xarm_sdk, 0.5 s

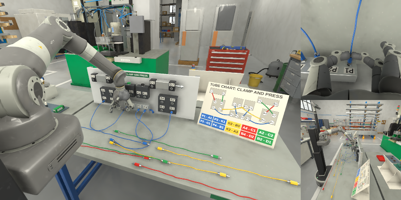R 708 13 840, 11 -1 -99, 7 100 0, 2, tips 0 -14 159, 30 94 176, 0 11 160, -30 95 176. Base. Camera -166 -378 1392, 87 19 -45, 21 -98 -2
arm.set_servo_cartesian([708.3, 13.4, 839.8, -179.9, 6.6, 176.0])
arm.set_gripper_position(9)
arm.move_thumb(0.0, -13.8, 158.5)
arm.move_index(30.3, 94.4, 176.3)
arm.move_middle(0.0, 11.1, 160.5)
arm.move_ring(-30.3, 94.8, 175.9)
base.move(0.0, 0.0, 0.0)

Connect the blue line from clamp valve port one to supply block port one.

arm.set_servo_cartesian([726.3, 13.4, 844.8, -179.6, 8.0, 176.6])
arm.set_gripper_position(0)
arm.move_thumb(0.0, -0.5, 150.1)
arm.move_index(30.3, 95.4, 176.3)
arm.move_middle(0.0, -11.0, 145.5)
arm.move_ring(-30.3, 95.7, 175.9)
base.move(-0.2, 0.0, 0.0)
